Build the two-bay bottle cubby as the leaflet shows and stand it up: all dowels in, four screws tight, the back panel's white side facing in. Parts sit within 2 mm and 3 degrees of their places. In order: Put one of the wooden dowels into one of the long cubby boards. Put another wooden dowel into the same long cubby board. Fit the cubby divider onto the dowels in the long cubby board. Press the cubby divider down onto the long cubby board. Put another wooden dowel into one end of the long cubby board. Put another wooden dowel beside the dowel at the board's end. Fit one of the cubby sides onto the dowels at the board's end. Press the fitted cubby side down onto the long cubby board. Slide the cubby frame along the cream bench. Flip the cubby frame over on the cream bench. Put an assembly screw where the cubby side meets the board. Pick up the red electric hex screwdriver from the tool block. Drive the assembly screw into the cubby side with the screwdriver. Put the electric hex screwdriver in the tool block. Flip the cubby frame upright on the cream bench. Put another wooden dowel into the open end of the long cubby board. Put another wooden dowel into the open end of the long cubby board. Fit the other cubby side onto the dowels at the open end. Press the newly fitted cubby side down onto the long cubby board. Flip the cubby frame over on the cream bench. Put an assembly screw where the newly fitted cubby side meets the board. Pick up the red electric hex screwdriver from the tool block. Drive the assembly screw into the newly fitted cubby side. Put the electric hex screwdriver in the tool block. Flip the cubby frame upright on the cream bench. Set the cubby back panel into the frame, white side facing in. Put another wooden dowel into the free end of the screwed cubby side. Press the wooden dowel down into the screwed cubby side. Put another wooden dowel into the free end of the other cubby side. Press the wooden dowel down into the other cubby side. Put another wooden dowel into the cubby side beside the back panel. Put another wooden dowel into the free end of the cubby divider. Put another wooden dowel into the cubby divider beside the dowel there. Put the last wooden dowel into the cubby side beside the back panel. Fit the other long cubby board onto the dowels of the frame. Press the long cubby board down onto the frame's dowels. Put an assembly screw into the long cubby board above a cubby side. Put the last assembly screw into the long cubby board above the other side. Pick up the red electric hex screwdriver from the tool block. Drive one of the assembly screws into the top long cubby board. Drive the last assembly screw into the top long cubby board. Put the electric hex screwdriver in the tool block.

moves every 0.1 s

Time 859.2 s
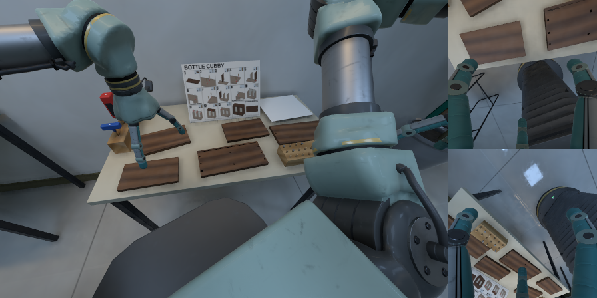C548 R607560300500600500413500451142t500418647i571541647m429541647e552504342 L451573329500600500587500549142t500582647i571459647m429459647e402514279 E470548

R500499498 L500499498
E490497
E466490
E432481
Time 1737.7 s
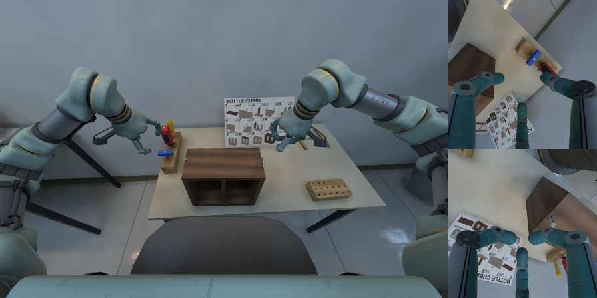C549 R553595344489598517401490495022t500481632i516509632m484509633e619554301 L432595349500595532405490529065t500540646i534480646m465480647e379571297 E500549

R542497510508500505500
R543497510508500505500
R543498510508500505500
R544498511509500505500
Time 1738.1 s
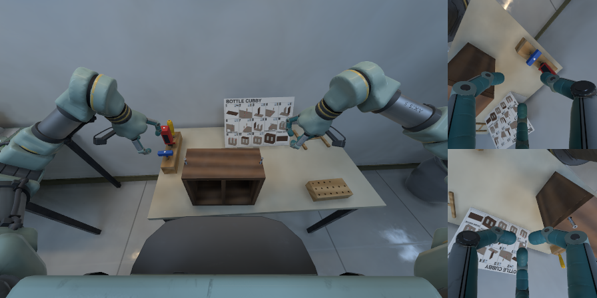C549 R566594348484595526401485494022t500481632i516509632m484509633e629556290 L432595349500595532405490529065t500540646i534480646m465480647e379571297 E500549

R543499510509500505500
R544500510509500505500e521501465
R543501510509501505500e518502467
R543502510509501505500e516502468
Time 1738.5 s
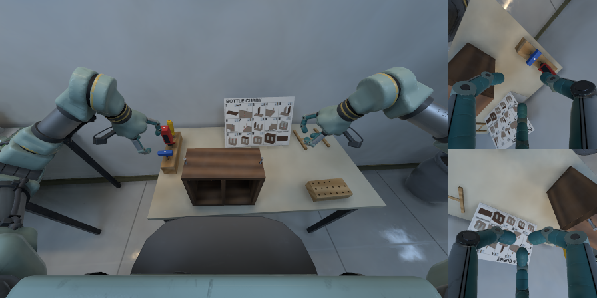C549 R579594352479591534402480492022t500481632i516509632m484509633e636556279 L432595349500595532405490529065t500540646i534480646m465480647e379571298 E500549

R543503510509500506500
R542505509509500506500
R542508509509500506500
R540510510509500505500
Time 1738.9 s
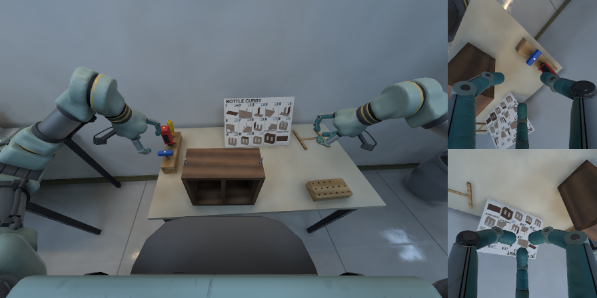C549 R592596355473586543404475490022t500481632i516509632m484509633e640558268 L432595349500595532405490529065t500540646i534480646m465480647e379571298 E500549

R538514510509500505500
R533518510509500505500
R527523509509501505500
R520527508508501505500
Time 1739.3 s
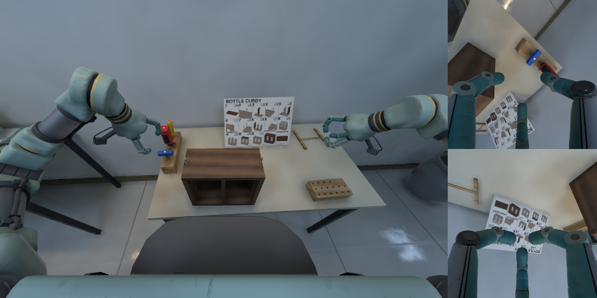C549 R603601359468580551405470487022t500481632i516509632m484509633e642559262 L432595349500595532405490529065t500540646i534480646m465480647e379571298 E500549

R512524505507501504500
R506516503
hold
hold
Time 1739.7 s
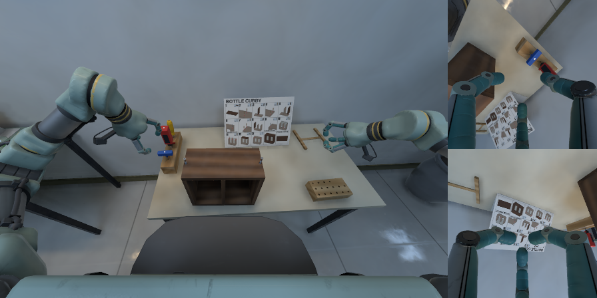C549 R606608361466576555406468486022t500481632i516509632m484509633e642561259 L432595349500595532405490529065t500540646i534480646m465480647e379571298 E500549

hold
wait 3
R498498499
R497498499
hold
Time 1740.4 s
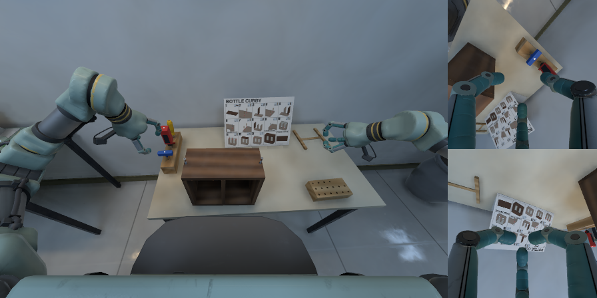C549 R606608361466576556406468486022t500481632i516509632m484509633e642561259 L432595349500595532405490529065t500540646i534480646m465480647e379571298 E500549

hold
hold
hold
B502497495
B507490481
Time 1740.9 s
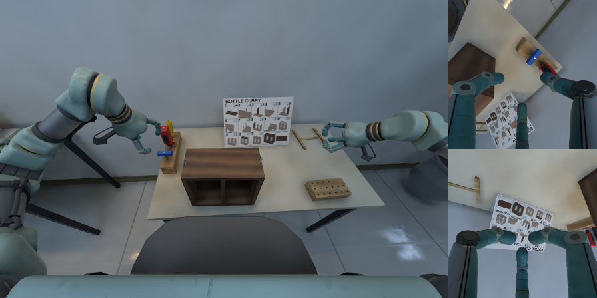C549 R606608361466576556406468486022t500481632i516509632m484509633e643561260 L432595349500595532405490529065t500540646i534480646m465480647e379571297 E500549

R501499499 B513479463
B518470447
B520465440
B520465440
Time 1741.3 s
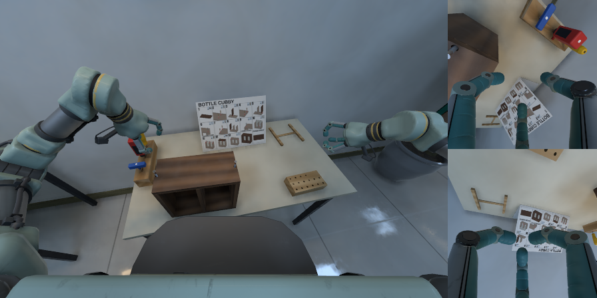C549 R607608361466576555406468487022t500481632i516509632m484509633e640561261 L433595350500595532405490529065t500540646i534480646m465480647e377571294 E500549

B517471450
B511481467
hold
hold
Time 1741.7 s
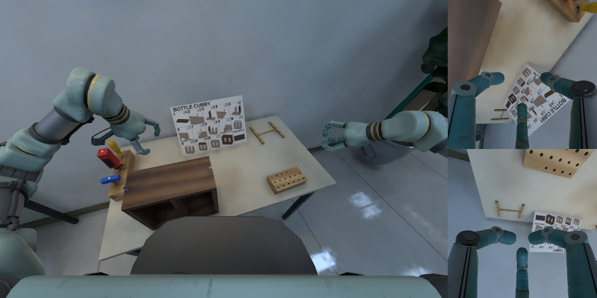C549 R604608360465576556407467486022t500481632i516509632m484509633e640561258 L430594348499595532405489529065t500540646i534480646m465480647e376571296 E500549

hold
hold
hold
hold
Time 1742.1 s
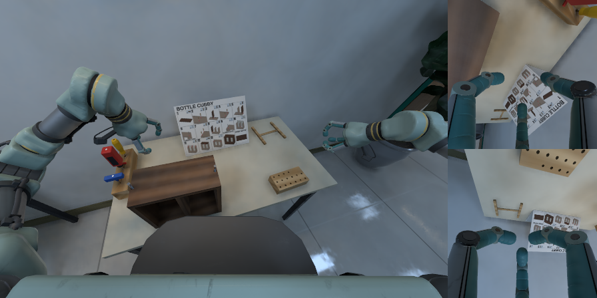C549 R606608361466576556406468486022t500481632i516509632m484509633e643561259 L432595350500595532405490529065t500540646i534480646m465480647e380571298 E500549

hold
hold
hold
hold
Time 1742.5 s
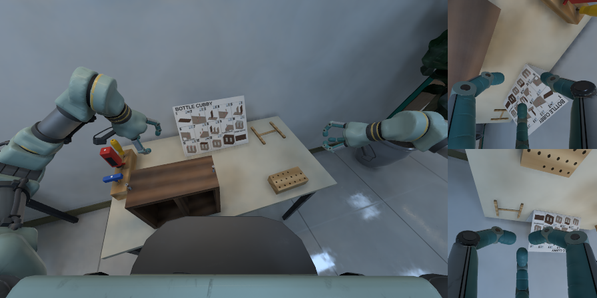C549 R606608361466576556406468486022t500481632i516509632m484509633e642561259 L432595349500595532405490529065t500540646i534480646m465480647e379571298 E500549

hold
hold
hold
L494490497498503505500t500502500i502499500m498499500
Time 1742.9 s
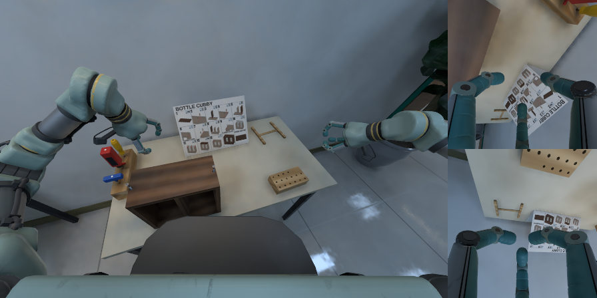C549 R606608361466576556406468486022t500481632i516509632m484509633e642561259 L432595349500595532405490529065t500540646i534480646m465480647e379571298 E500549

L487483494496505510500t500510500i509495500m491495500e494466503
L481481495494507515500t500512500i511494500m489494500e493454504
L479486497493508517500e495454504
L479494501492509518500e499459505
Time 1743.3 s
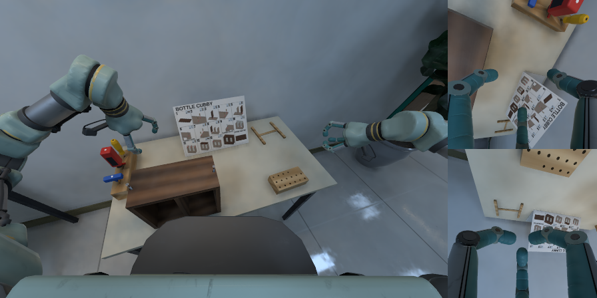C549 R606608361466576556406468486022t500481632i516509632m484509633e642561259 L427590348487595527410478537087t500552646i544474647m455474647e378560299 E500549

L478501505491510518500e503464507
Re499501503 L478507507490510519500t500501500e506469508
L478512509489510519500e509474510
L478516510488510519500e514477514
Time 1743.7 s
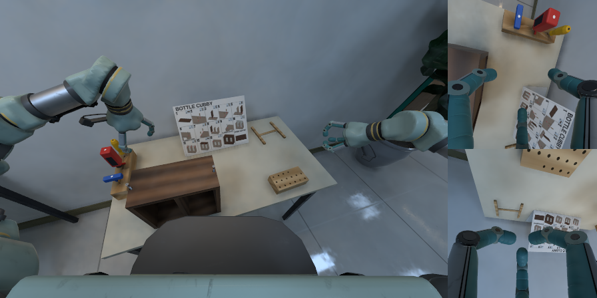C549 R606608361466576556406468486022t500481632i516509632m484509633e642561259 L420593351470594519421465550089t500553646i545474646m454474647e379549301 E500549

L479519512487510518500e514479514
L479522513487510518500e517482516
L479523513486510517500e520485518
L479525513486510517500e525487521
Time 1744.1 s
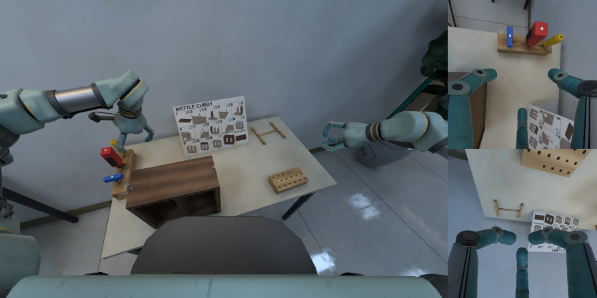C549 R606608361466576556406468486022t500481632i516509632m484509633e642561259 L413600355454588509434459563090t500553646i545474646m454474647e383544305 E500549

L479525514485509517500e527490522
L479526514485509517500e530491523
L479526514484508516500e532496524
L479527513483508516500
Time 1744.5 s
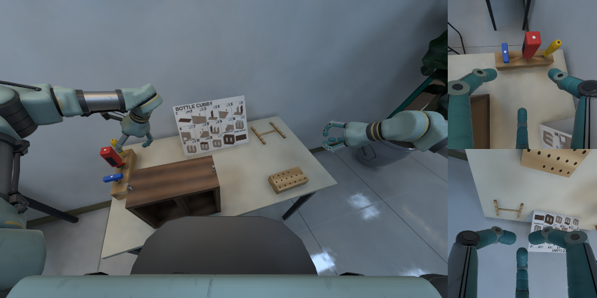C549 R606608361466576556406468486022t500481632i516509632m484509633e642561259 L406608359439579500448460576090t500553646i545474646m454474647e392540312 E500549

L479527513483508515500
L479528512482507515500
L479529512482507514500
L479529511482506514500
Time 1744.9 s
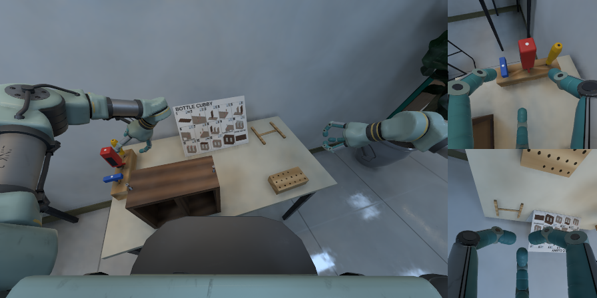C549 R606608361466576556406468486022t500481632i516509632m484509633e642561259 L399617363427567490460469586090t500553646i545474646m454474647e402544319 E500549

L479528510482506513500
L478527508482505513500
L477526506481504512500
L476526503481504512500
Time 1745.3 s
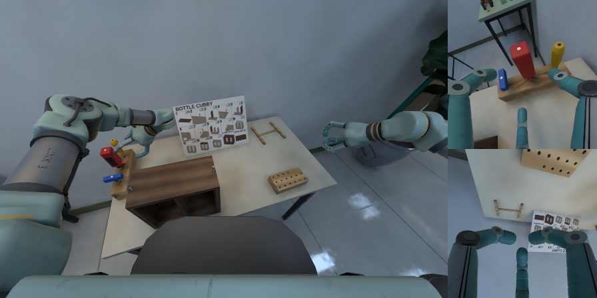C549 R606608361466576556406468486022t500481632i516509632m484509633e642561259 L392626366417553482468483593090t500553646i545474646m454474647e413553324 E500549

L474524500481503511500
L473522496483503510500
L473518493485502509500
L480512493490501506500
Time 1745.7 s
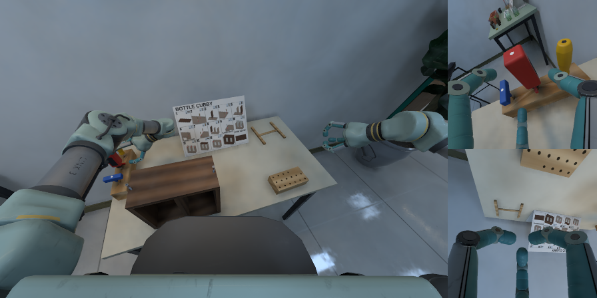C549 R606608361466576556406468486022t500481632i516509632m484509633e642561259 L384632365412540475472497596090t500553646i545474646m454474647e421565325 E500549

hold
hold
hold
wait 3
L498500498
